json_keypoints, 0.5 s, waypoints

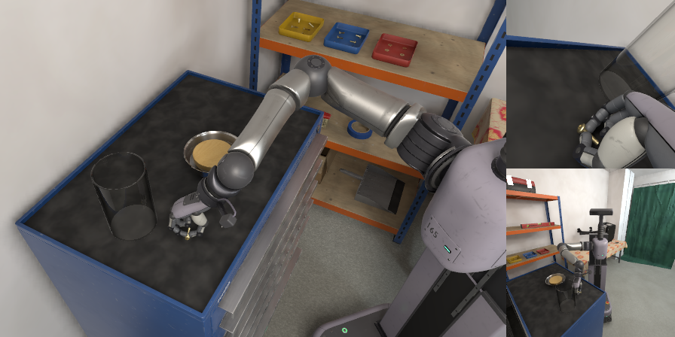R 566 -219 -3, 7 15 -99, 91 -41 0, 0, tips 15 31 90, 16 43 91, 5 37 55, -9 34 50. Camera 623 283 712, -26 -65 -72, -94 33 4
{"arm": {"points": [558.1, -237.3, 115.0, 557.3, -214.9, -3.3, 575.5, -223.2, -3.3], "thumb": [14.9, 30.7, 89.7], "index": [16.0, 43.4, 90.7], "middle": [5.3, 36.7, 55.3], "ring": [-8.8, 34.3, 50.0]}}

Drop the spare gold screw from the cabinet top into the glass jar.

{"arm": {"points": [555.7, -240.5, 156.6, 559.6, -215.2, 38.9, 577.3, -224.6, 39.2], "thumb": [15.4, 32.8, 88.4], "index": [16.5, 40.4, 89.5], "middle": [5.4, 37.7, 52.9], "ring": [-8.8, 36.2, 46.8]}}
